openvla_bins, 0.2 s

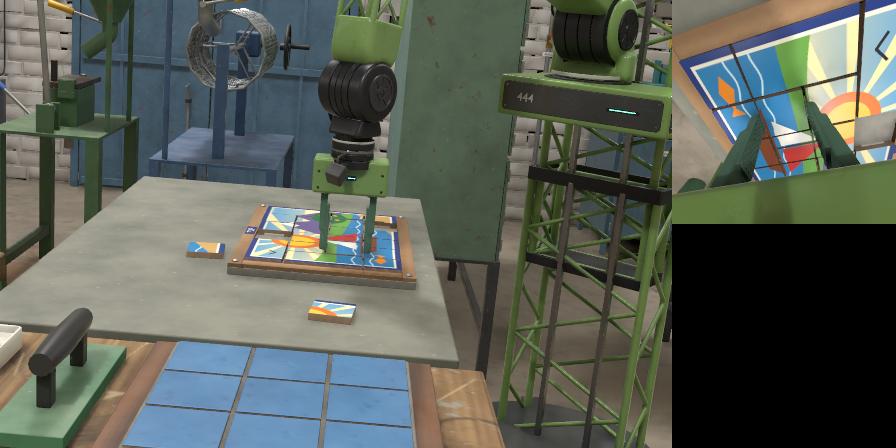R 14 36 1457, -7 97 24, -100 -8 2, 56. Base. Camera 391, 8 -97 -24

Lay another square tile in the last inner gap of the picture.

128 128 128 128 128 128 169 128 128 128
